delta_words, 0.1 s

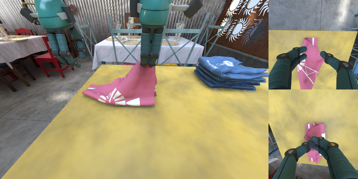R 38 96 255, 0 98 19, -9 18 -98, 0, tips 0 -6 145, 12 3 147, -12 3 147. L -194 107 308, 1 99 15, 10 -15 98, 36, tips 0 28 145, 12 -25 148, -12 -25 148. Base. Head 0 38. Camera 1054, 0 62 79, 100 0 0

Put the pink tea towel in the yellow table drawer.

R right 1 up 2 near 21 tipaway 0t500526484i500477488m500480489 L down 4 away 2 tipnear 1 close 2t500498500i500500499m500500499 B500500500 E500499
